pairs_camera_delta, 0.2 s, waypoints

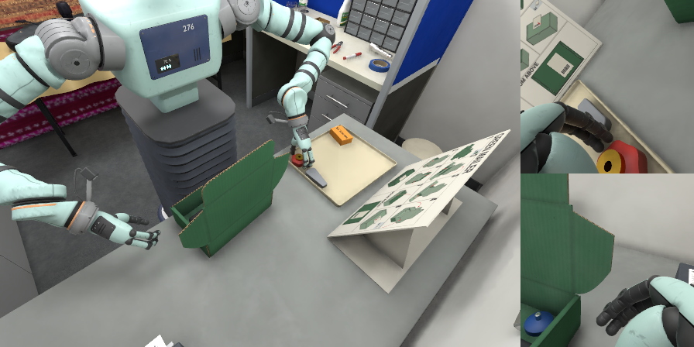R -247 123 597, 42 16 89, 72 54 -44, 30, tips 13 18 104, 18 60 105, 3 61 105. L 132 -49 901, -3 65 76, -51 -66 55, 58, tips 13 -4 105, 17 -75 106, 3 -74 106. Base. Camera 1484, 3 -66 -75

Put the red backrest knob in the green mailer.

R: position x=-1 y=+0 z=+0 rotation rx=-0.1 ry=+0.1 rz=-0.1 grip=+1 thumb thumb_x=+0 thumb_y=-1 thumb_z=+0 index index_x=+1 index_y=+0 index_z=+0 middle middle_x=+0 middle_y=+0 middle_z=+0 | L: position x=-1 y=+1 z=+2 rotation rx=-0.1 ry=-0.1 rz=-0.1 grip=+1 thumb thumb_x=+0 thumb_y=+0 thumb_z=+0 index index_x=+0 index_y=+0 index_z=+0 middle middle_x=+0 middle_y=+0 middle_z=+0 | base forward=+1 left=+1 turn_left=+0.0
